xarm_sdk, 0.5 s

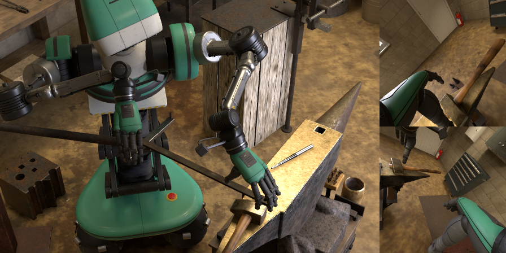R 502 2 958, 1 0 -100, 100 0 1, 96, tips 15 -12 123, 21 106 124, 4 106 125, -13 107 122, -28 104 102. L 711 277 916, -1 0 -100, -83 -55 0, 96, tips 14 26 117, 21 -91 125, 4 -120 123, -14 -121 116, -33 -114 95. Camera 1719 -30 2058, -75 12 -65, 17 99 -2
right.set_servo_cartesian([501.7, 1.8, 958.2, 179.6, -0.2, 90.0])
right.set_gripper_position(850)
right.move_thumb(14.9, -12.0, 123.1)
right.move_index(21.1, 105.6, 124.2)
right.move_middle(3.9, 106.3, 125.3)
right.move_ring(-12.6, 106.7, 121.6)
right.move_little(-28.2, 104.4, 102.2)
left.set_servo_cartesian([710.8, 276.5, 916.0, 179.8, 0.2, -56.3])
left.set_gripper_position(850)
left.move_thumb(13.9, 25.9, 116.9)
left.move_index(20.9, -90.8, 125.4)
left.move_middle(3.9, -119.9, 122.8)
left.move_ring(-13.7, -121.0, 116.4)
left.move_little(-33.2, -114.4, 95.1)

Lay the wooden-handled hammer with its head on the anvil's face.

right.set_servo_cartesian([500.5, 1.2, 955.2, 179.9, -0.1, 90.0])
left.set_servo_cartesian([709.3, 276.0, 888.8, 179.6, 0.4, -57.3])
left.move_thumb(14.1, 26.6, 116.9)
left.move_index(20.9, -91.1, 125.4)
left.move_middle(3.9, -119.5, 122.6)
left.move_ring(-13.5, -120.9, 116.5)
left.move_little(-33.4, -115.0, 94.5)
